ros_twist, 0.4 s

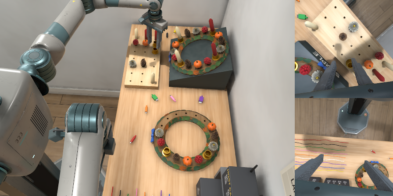R 412 -101 378, 0 0 -100, 0 100 0, 128. L 463 674 142, 0 -1 -100, -86 51 0, 48. Base. Camera 578 -341 1091, -9 57 -82, 99 14 -1

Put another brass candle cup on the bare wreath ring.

right_twist: {linear: {x: 0.000, y: 0.000, z: 0.000}, angular: {x: 0.00, y: 0.00, z: 0.00}}
right_gripper: {position: 0.128}
left_twist: {linear: {x: 0.004, y: 0.061, z: -0.022}, angular: {x: 0.00, y: 0.00, z: 0.00}}
left_gripper: {position: 0.048}
cmd_vel: {linear: {x: 0.000, y: 0.000}, angular: {z: 0.000}}
